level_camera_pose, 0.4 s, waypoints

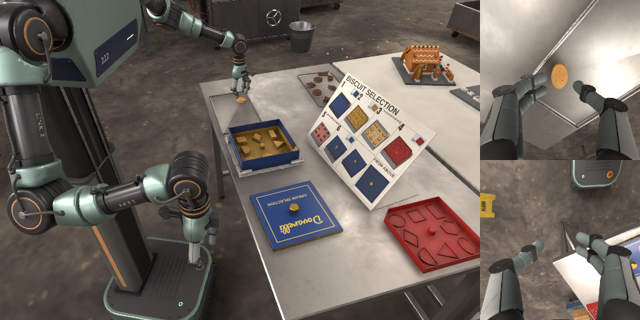R -107 636 429, 0 100 0, 18 0 98, 50, tips 0 -34 145, 12 33 146, -12 33 146. L -25 770 1391, 0 100 0, -59 0 -81, 40, tips 0 29 145, 12 -28 146, -12 -28 147. Base. Camera 822, -2 65 76, 100 4 0
R473659357500600500518500598050t500500500i500500500m500500500 L494692598500600500441500419040t500500500i500500500m500500500 B500500500

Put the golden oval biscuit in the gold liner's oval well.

R473659357500600500518500598049 L494701598500600500441500419039
